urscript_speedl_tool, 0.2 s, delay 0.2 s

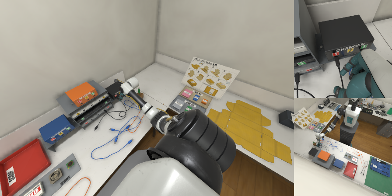R -220 607 538, -43 84 -34, -25 25 94, 15, tips 15 26 124, 15 68 125, 7 43 74, -10 40 66, -21 39 60. Base. Head -50 48. Camera 748, 0 75 67, 100 0 0

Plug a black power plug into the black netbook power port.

speedl(in_tool([0.019, -0.054, 0.009, 0.29, -0.05, -0.40]), a=5)
rq_move(216)
set_thumb([0.000, 0.000, 0.000])
set_index([0.000, 0.000, 0.000])
set_middle([0.000, 0.000, 0.000])
set_ring([0.000, 0.000, 0.000])
set_little([0.000, 0.000, 0.000])
set_base([0.000, 0.000, 0.00])
set_head([0.00, 0.00])
